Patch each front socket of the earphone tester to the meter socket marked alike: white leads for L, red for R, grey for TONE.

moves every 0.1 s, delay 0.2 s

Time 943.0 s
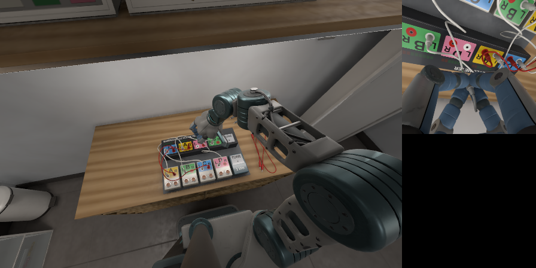C559 R499628326466593516409463521006t500488655i512500658m500513657r489500658e549544256 E578560

R496493503500514515500
R497496502500508510500
hold
R500500500
hold
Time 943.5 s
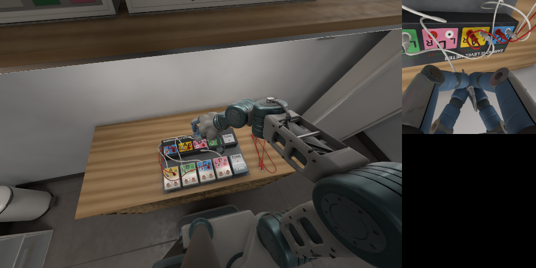C559 R497625328450583526427444539006t500488655i512500658m500513657r489500658e554543251 E578560

hold
R500508496500500499500
R500516493
R500521490500500498500
R501522491500501497500
R500523492500501497500
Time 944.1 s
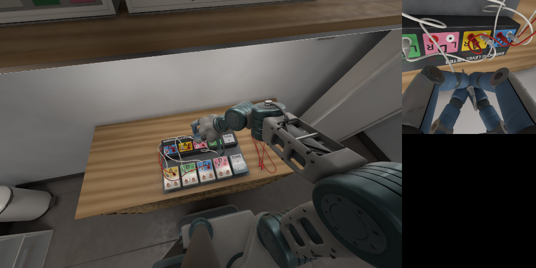C559 R497629326451583526427444539006t500488655i512500658m500513657r489500658e554543251 E578560

R500523495
R501521497500500498500
R501517499
R500510500
hold
